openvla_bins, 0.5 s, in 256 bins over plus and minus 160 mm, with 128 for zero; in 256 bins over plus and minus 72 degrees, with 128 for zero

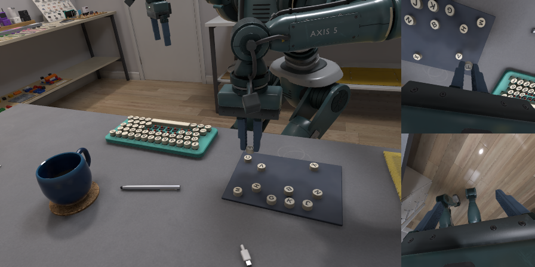R -135 -333 950, 10 85 52, -41 -44 80, 110. L 102 21 554, 10 85 52, -93 -10 34, 15. Base. Camera 385, -10 -85 -52

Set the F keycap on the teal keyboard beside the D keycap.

128 128 128 128 128 128 255 70 108 172 137 195 169 0 128 128 128
